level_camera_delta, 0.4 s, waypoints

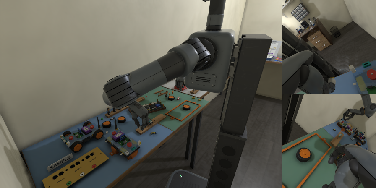R 316 511 1168, 0 100 -1, -59 -1 -80, 31, tips 17 14 109, 27 79 110, 6 44 75, -13 40 67. L -20 512 683, 4 100 -3, -86 4 51, 5, tips 16 -36 122, 25 -61 125, 6 -53 122, -14 -42 57. Base. Camera 632, -1 42 91, 100 4 0

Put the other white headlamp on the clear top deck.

R500500500t500500500i500500501m500500500r500500500 L455501415499503501495t503490497i499510497m500499500r500500500
